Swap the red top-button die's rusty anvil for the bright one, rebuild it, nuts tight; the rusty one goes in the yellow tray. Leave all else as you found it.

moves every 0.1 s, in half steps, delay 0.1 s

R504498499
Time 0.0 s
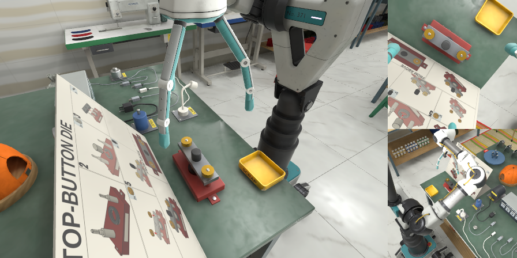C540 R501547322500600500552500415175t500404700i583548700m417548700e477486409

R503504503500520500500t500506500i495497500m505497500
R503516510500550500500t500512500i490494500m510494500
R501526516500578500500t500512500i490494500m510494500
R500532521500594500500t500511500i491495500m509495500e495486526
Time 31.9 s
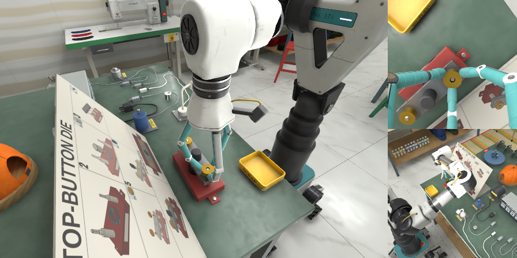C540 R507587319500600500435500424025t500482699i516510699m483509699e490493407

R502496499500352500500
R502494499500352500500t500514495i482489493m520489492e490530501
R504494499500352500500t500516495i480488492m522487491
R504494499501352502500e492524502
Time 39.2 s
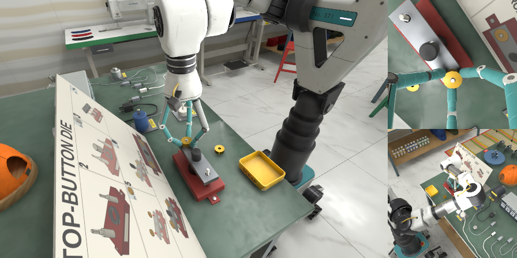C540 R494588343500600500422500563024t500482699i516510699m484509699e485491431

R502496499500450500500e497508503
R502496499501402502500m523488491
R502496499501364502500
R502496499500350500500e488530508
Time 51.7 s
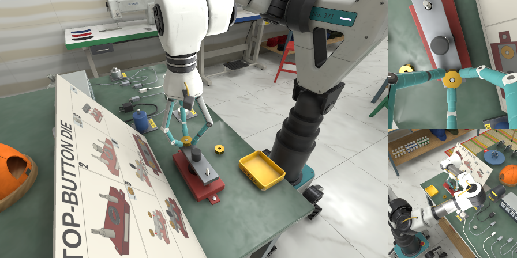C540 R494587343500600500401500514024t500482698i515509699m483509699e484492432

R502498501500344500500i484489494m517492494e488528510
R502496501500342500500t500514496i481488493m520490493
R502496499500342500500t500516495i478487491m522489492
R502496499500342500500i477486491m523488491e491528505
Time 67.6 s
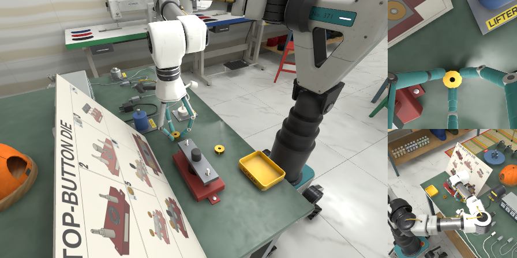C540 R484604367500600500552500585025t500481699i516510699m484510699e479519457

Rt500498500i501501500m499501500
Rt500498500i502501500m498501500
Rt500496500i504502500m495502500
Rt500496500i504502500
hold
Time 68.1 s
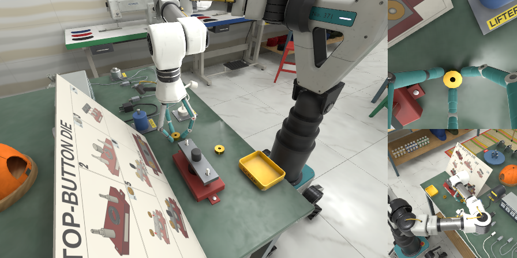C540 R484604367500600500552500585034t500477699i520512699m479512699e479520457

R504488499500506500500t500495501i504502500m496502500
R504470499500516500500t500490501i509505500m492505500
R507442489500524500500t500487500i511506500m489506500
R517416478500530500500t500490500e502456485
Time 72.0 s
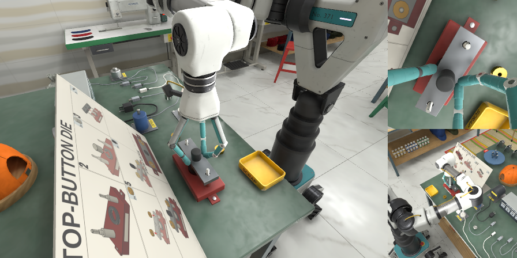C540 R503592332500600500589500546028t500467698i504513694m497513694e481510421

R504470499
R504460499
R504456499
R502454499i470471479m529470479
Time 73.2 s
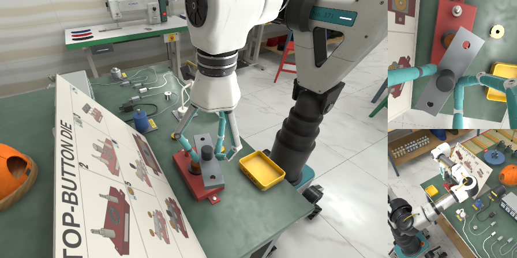C540 R512579316500600501600500505028t500467698i504513694m497513694e489502404

R568542390498566501500e558520391
R555570411498566501500e549534411
R543588433498564501500e538544430
R527592463498560501500e522548454
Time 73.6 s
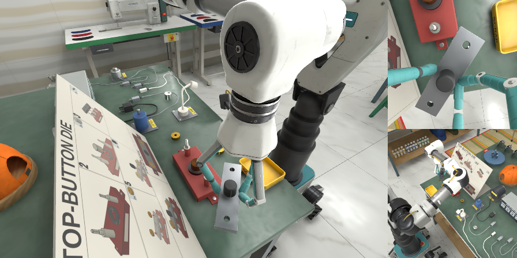C540 R520587300500600501596500472028t500467698i504513694m497513694e496504390

R513586481498552501500e509548474
R507566494498534501500e502538487
R502548499t500535489i476480485m524480485e500526494
R504526501t500512497i492492496m508492496
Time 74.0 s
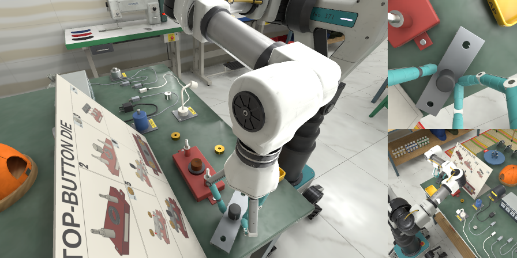C540 R522603297500600500584500447028t500467698i504514694m497514694e498512384

R502512501t500499500i501500500m499500500
R502500499500500500500t500499500i501500500m499500500
Rt500499500i501500500m499500500
Rt500498500i501500500m498501500
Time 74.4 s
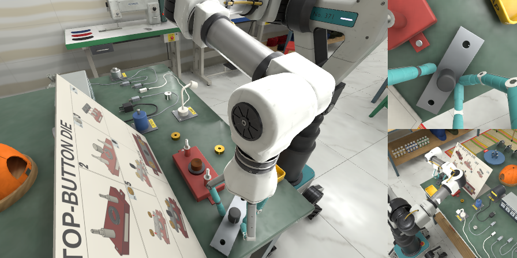C540 R522604297500600500584500446032t500465698i506515694m495515694e498513384

Rt500494500i508503501m492502501
Rt500489501i525508504m476508504
Rt500492501i527506504m475505504
Rt500497501i518503503m482503503
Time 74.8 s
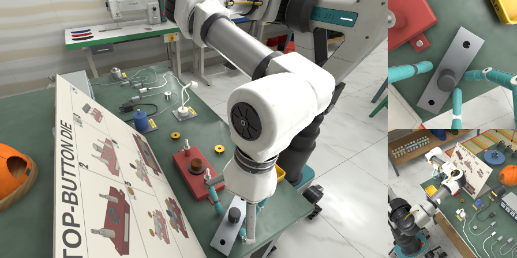C540 R522604297500600500584500446063t500455699i528521698m474521698e498513384

Rt500502500i506499501
Rt500504500m497499501
Rt500504500
R504500501t500503500
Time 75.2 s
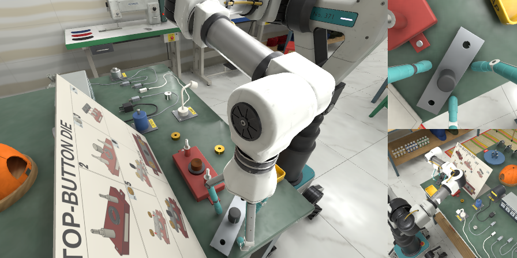C540 R522604297500600500584500446068t500458699i534520699m466520699e498513384

hold
hold
hold
R502482501t500502500i498499500m502499500
R501460502t500508500i494496500m507496500
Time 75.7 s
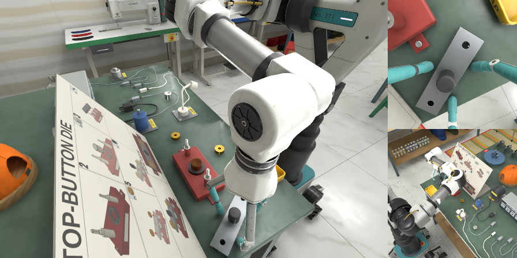C540 R523605297500600500584500446067t500460699i534520699m466520699e498513384

R496432507t500512500i490494500m510494500
R489412520t500511500i490494500m509494500
R475402541t500504499i495497499m505497499e478446546
R460400562t500501500i500500501m501500500e467442570
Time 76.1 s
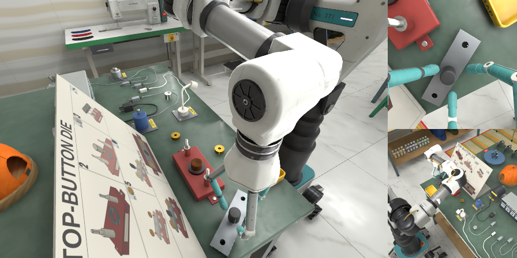C540 R521594299500600500584500446042t500472699i524514699m476514699e496507388

R445414583t500502500i498499500m503499500e458446590
R435432598t500509498i489493497m511494497
R430458608t500499500i499499500m500499500
R428482609t500498501
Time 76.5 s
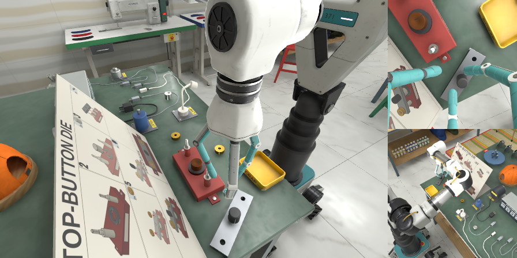C540 R512581313500600499584500446028t500478698i517510697m483510697e489499405

R439518597m494503502
R450552577e468526574
R469574551
R483580528
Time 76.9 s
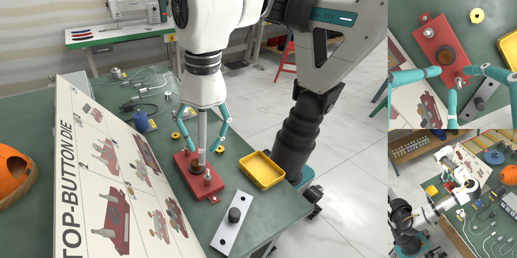C540 R503582327500600499584499446039t500474699i522513699m478512699e484501417

R495568510501504502500
R501554502t500503500i498499500m502499500
R502530499t500508500i493496500m507496500
R504514499500498500500t500501500i499499500m502500500
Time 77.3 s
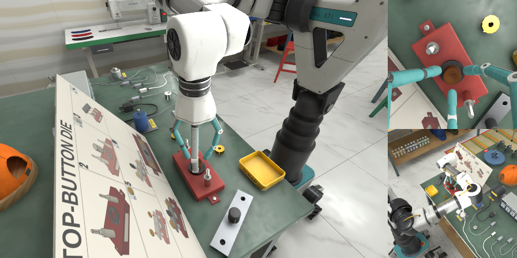C540 R501594331500600500584500445038t500475699i522513699m478512699e482507420

Rt500506498i492496498m508496498
Rt500513496i485491495m515491495
R502498499t500519494i477487491m523486491
hold
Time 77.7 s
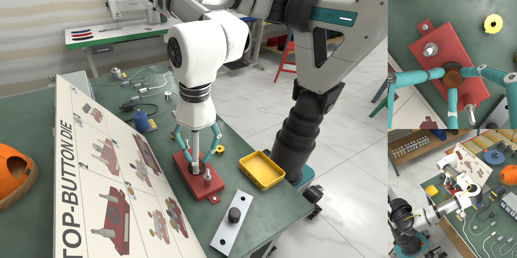C540 R501597331500600500584500446026t500480698i516510699m484510699e482508420

Rm521488492
Ri479487492
R502488501
R504472501500504500500
R516452499500510500500
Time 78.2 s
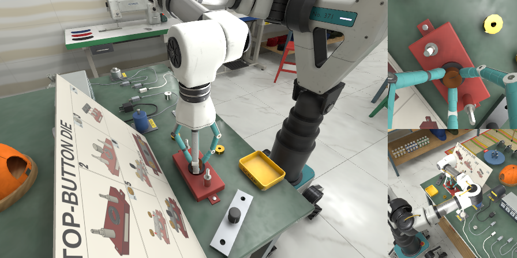C540 R501596331500600500584500446024t500481698i516509699m485509699e482508420

R542438500500520500500e510460497
R575444501501526502500
R611462501501530502500
R634486502502530499500
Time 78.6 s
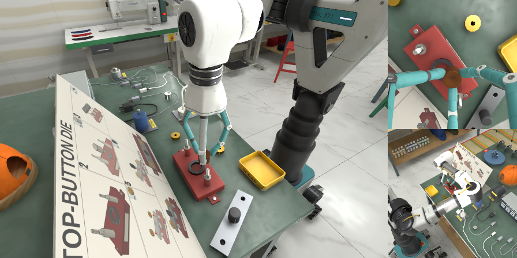C540 R508587331500600499577500437024t500481698i516509699m485509699e483503419

R642506502502532499500e523484445
R638514503502532499500e525486443
R628516502500532500500e525488445
R609514503499532498500e523494451
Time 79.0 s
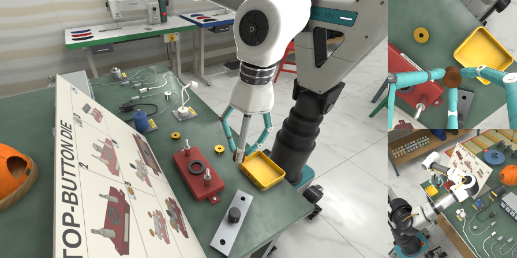C540 R530588331499600500565501424024t500481698i516509699m485509699e487499411

R586512502499532498500
R561508503499526498500
R534504501
hold
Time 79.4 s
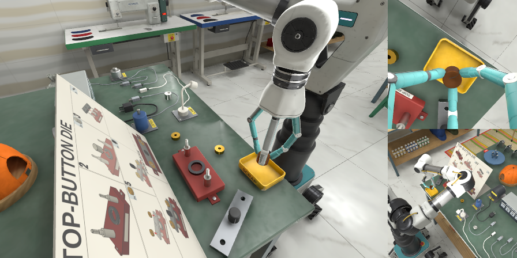C540 R544591331500600500550500414024t500481698i516509699m485509699e491497402

hold
hold
hold
R504510499
R504526499
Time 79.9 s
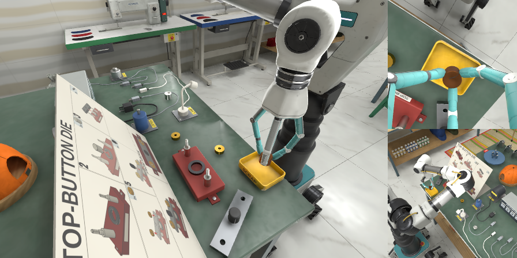C540 R545591331500600500550500413024t500481698i516509699m485509699e491497402

R504542499
R502548499
R502540499
R502530499t500512497i484490494m515491494
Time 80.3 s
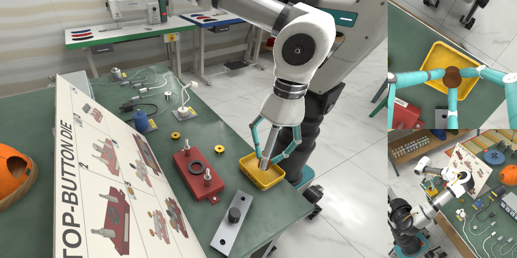C540 R545598330500600500550500413024t500481698i516509699m485509699e490502400

R504518499t500504499i494497498m505497498
R504510499t500499500i501500500m499500500
Rt500499500i501501500m499501500
R502500501t500498500i501501500m499501500
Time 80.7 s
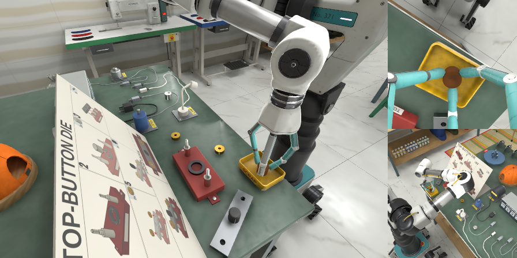C540 R545601330500600500550500413026t500480699i517510699m484510699e490504400

R502500501t500498500i502501500m499501500
Rm499501500
Rt500500499
Rt500501500
R500488500t500497500i503502500m496502500
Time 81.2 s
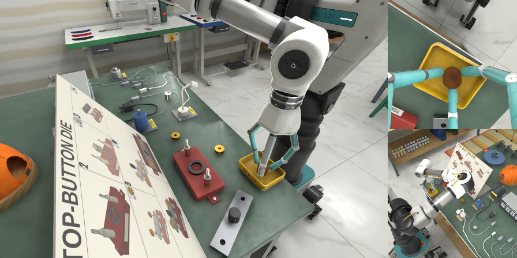C540 R545601331500600500550500413031t500478698i519511699m482511699e490504400

R497468503500498500500t500496501i504502500m495502500
R483444511500496500500t500496501e494466531
R464424525500494500500t500498501
R441416540500494500500
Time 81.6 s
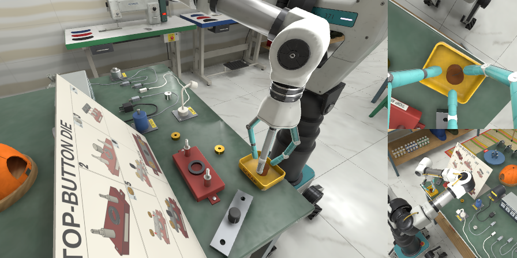C540 R543596332500600500551500414040t500474699i523513699m477513699e490502402

R421418559500494500500t500499500
R406426571501494502500m499500501
R398434580501494502500e470480632
R396444587502494501500
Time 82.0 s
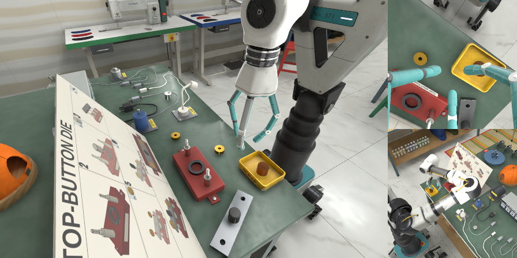C540 R530583341500600499554499416042t500473699i523513699m476514699e486495418

R398452593502494499500
R400458598502492499500e489502641
R401460602
R404464605502494501500
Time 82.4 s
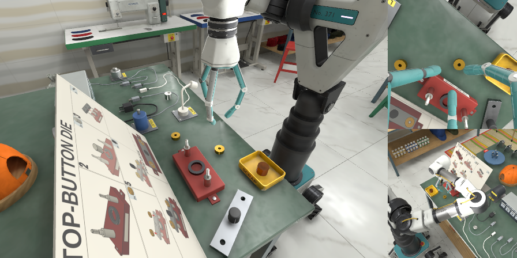C540 R511575360501600499558499418042t500473699i523513699m476514700e483494447

R409466608502494501500
R412470611502492501500e519520634
R415474615
R421480619501494502500
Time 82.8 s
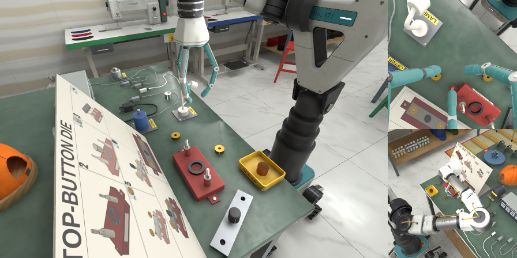C540 R496570379501600499561499421042t500473699i523513699m476514700e486497470

R424486623501494502500
R427492628501492502500
R432500629502494501500
R438512629502494501500
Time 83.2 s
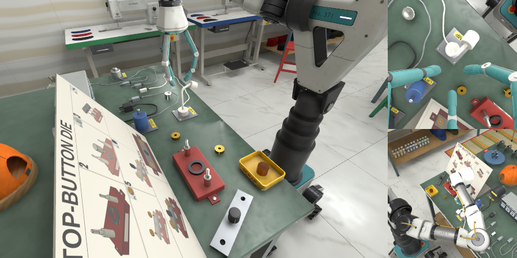C540 R485568397500600499563499423042t500473699i523513699m476514700e491503486

R442528628502494501500
R451548623502494501500
R458570612502494501500
R469586593502494501500
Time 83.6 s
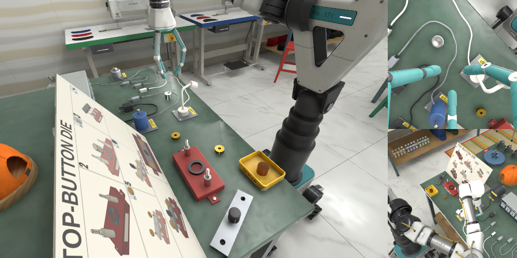C540 R475575421501600499566499425042t500473699i523513699m476514700e504515507

R480594566501494502500
R489588541501494502500
R495576520501492502500
R498552509
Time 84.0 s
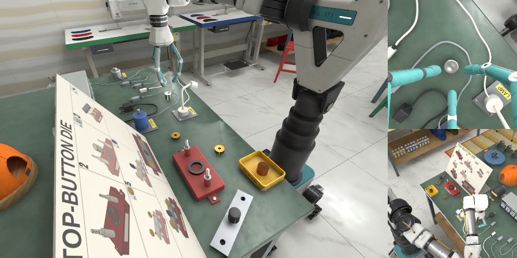C540 R472590430501600500569499428042t500473699i523513699m476514700e510521514

R501528502
hold
R504500499
hold
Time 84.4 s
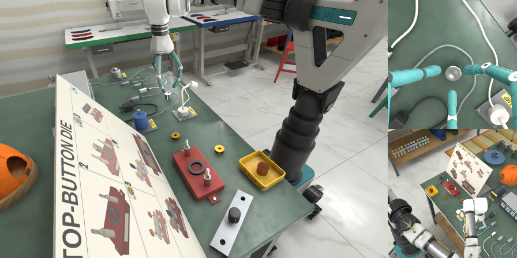C540 R472594430500600500570500429042t500473699i523513699m476514700e510522514

hold
R503514497
R505530494
R505542494500502500500
R505542496500504500500t500502500i499499500m503498499
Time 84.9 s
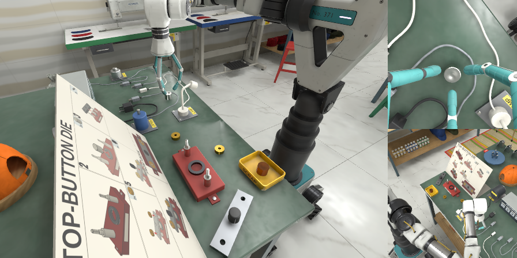C540 R472598430500600500570500429042t500473699i523513699m476514700e510523514

R503530497500502500500t500508500i494496500m508496499
R502514499501498502500t500512500i491495501m511494500
Rt500501500i499500500m501500500
R504498499t500503498i496498498m505497498
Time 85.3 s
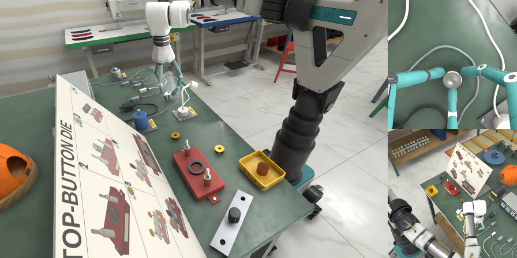C540 R472602430500600500570500428028t500480700i518510700m482510700e509523513

Rt500507497i490494496m511494496
Rt500507498i492495497m509495497
Rt500507498i491495497m509495497
Rm510494497
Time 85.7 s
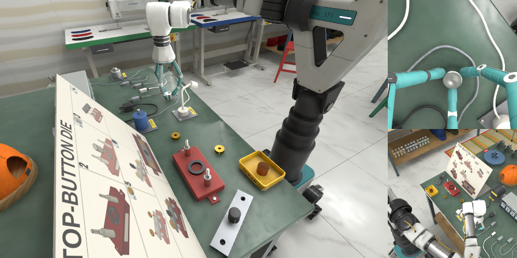C540 R472602430500600500570500429026t500481698i517509698m484510699e509523514

Ri490495497
hold
hold
R502494499
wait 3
R503476497500498500500
R505452494
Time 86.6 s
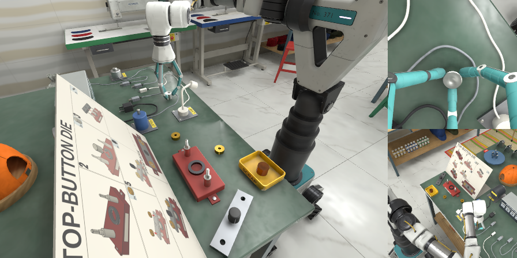C540 R472602430500600500570500429025t500481698i517509698m484509699e509523514

R507418488500496500500e495480497
R510396478500494500500e486468487
R516380456500492500500t500508498i489495497m512493496
R524380432t500510497i487494496m514492495
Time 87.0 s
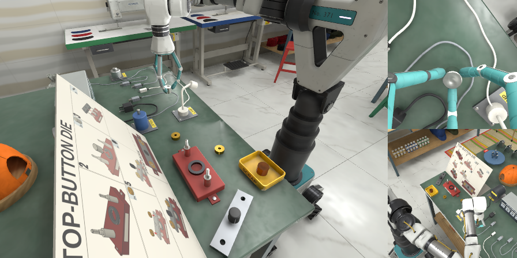C540 R473592428500600500571500430025t500481698i517509698m483509699e509521513

R532390409500494500500t500511497i485493495m515492494
R539406391500494500500
R543426377501494498500i486492495e440436401
R546444367499494498500e442436390
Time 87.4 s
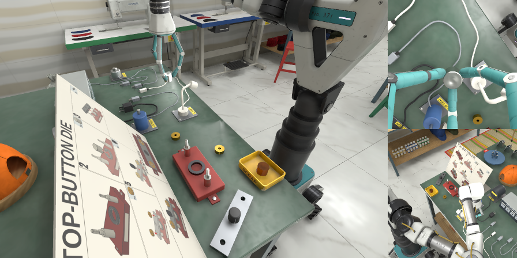C540 R476574415499600500574500433025t500482698i516510698m484509699e500512503

R547460363499494498500
R549472361500494500500
R548482359500492500500
R549490356e465462367
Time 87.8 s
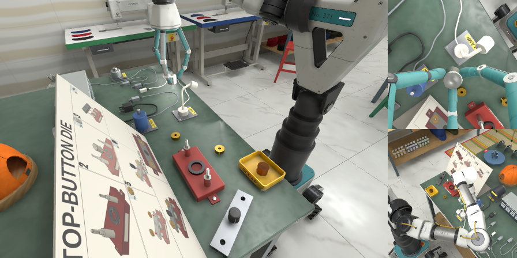C540 R484566390500600501577500436025t500482698i517509698m484509699e488499477

R549498356498494501500e473468366
R550506358498494501500e481474364
R550514358498492501500
R548522359
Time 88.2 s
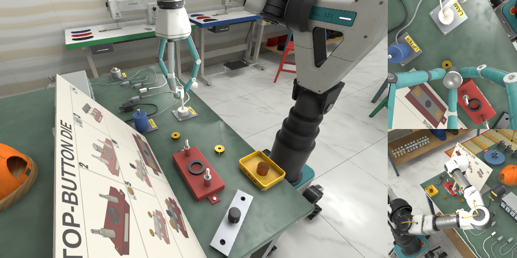C540 R491566366500600501579501439025t500482698i517509698m484509699e484494453

R547534363498494501500
R545550370498494501500e502518372
R539568384498494501500e504530386
R534582402498494501500e505540403
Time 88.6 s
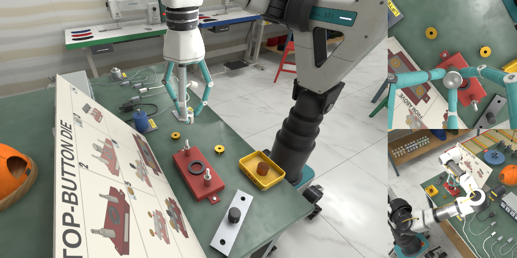C540 R496571346500600501581501441025t500482698i517509698m484510699e483495435

R526590432498494501500e501548431
R516588456498494501500e498546457
R508572479498494501500
R506554492t500510497i485493494m515491494
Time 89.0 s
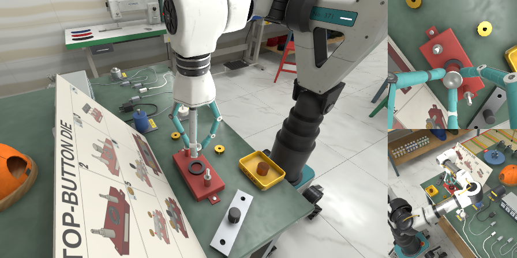C540 R500586332500600501583500444025t500482698i517509698m484510699e483502421

R505532496
hold
hold
hold
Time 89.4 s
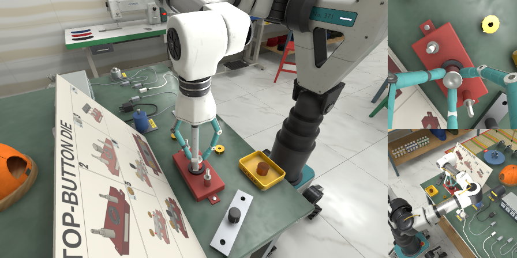C540 R501593331500600500584500446025t500482698i516510698m484509699e483506419

hold
R501498502
R499500502
hold
hold
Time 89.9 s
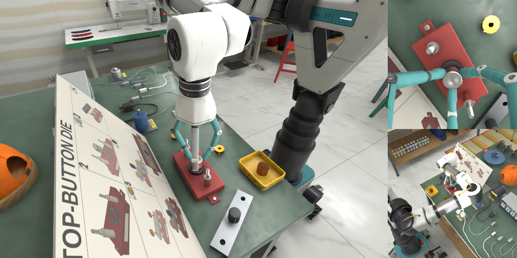C540 R501594331500600500584500446025t500482698i516510698m484509699e482506420

R502500499i485492495m516492494
R504504499
R504508499
R504508499
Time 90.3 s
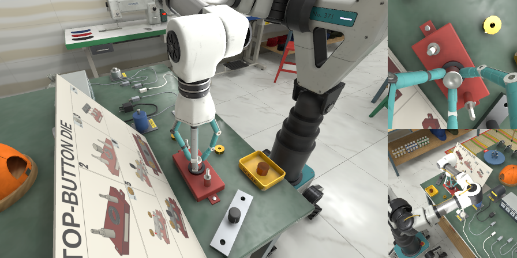C540 R500595331500600500584500446025t500482698i516510698m484509699e482506420

R502506499
hold
R502500501
hold
